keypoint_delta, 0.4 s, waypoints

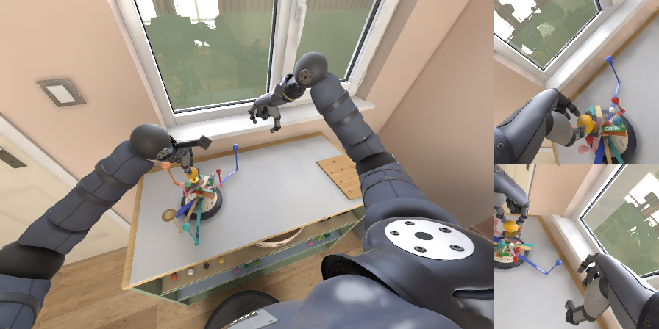R 55 315 485, -2 100 2, -75 -3 66, 39, tips 15 10 116, 15 84 117, 6 44 74, -10 41 66, -21 39 59. L -191 402 375, 0 100 2, 11 2 -99, 10, tips 15 -30 124, 15 -66 127, 6 -44 74, -10 -40 66, -21 -39 59. Base. Head -26 46. Camera 624, 0 72 70, 100 0 0

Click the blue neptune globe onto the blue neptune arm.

R499500501504501496497501502t500500500i500500500m500500500r500500500l500500500 L493496497500501495499501504t500504500i500498499m500499499r500500500l500500500 E499500
